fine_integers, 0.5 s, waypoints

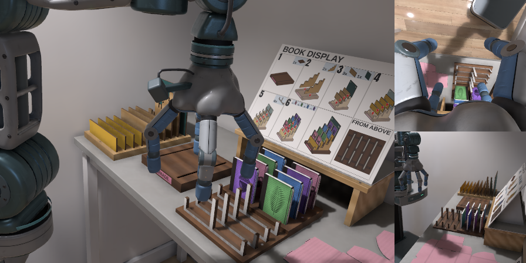R 453 -232 253, 0 0 -100, 31 95 0, 122, tips 0 -69 157, 72 0 158, 0 72 158, -72 0 158. Base. Camera 267 -665 492, 35 87 -36, 94 -34 8
45253,-23249,25276,5006,31003,12,12217,0,-6943,15743,7174,0,15761,0,7174,15761,-7175,0,15761,0,0,0

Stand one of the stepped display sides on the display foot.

45254,-23246,25255,9345,29978,18,7843,0,-4575,15741,4912,0,15759,0,4913,15759,-4913,0,15759,0,0,0
